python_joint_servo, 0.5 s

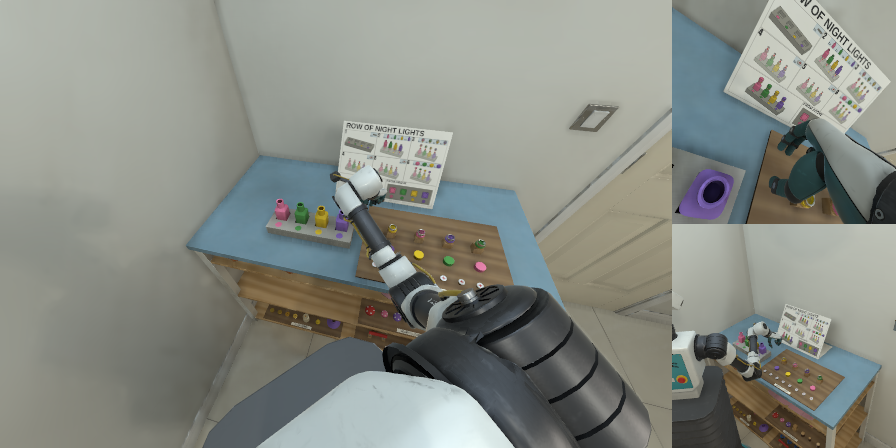R joints 18 21 93 -9 -89 52, 491 -440 106, 0 0 -100, 56 -83 0, 40, tips 15 20 124, 23 74 126, 6 74 125, -10 40 66, -21 39 59. Torso joints 440. Base. Head -32 49. Camera 59 -46 680, 56 -34 -76, -52 -85 0
arm.servo_j([0.322, 0.368, 1.626, -0.154, -1.552, 0.902])
arm.gripper.move(0.040)
arm.move_thumb(0.015, 0.020, 0.124)
arm.move_index(0.023, 0.074, 0.126)
arm.move_middle(0.006, 0.074, 0.125)
arm.move_ring(-0.010, 0.040, 0.066)
arm.move_little(-0.021, 0.039, 0.059)
torso.move(0.440)
base.move(0.000, 0.000, 0.000)
head.move(-0.551, 0.854)

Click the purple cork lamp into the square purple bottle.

arm.servo_j([0.217, 0.440, 1.697, -0.099, -1.542, 0.959])
arm.move_thumb(0.015, 0.019, 0.124)
arm.move_middle(0.006, 0.075, 0.125)
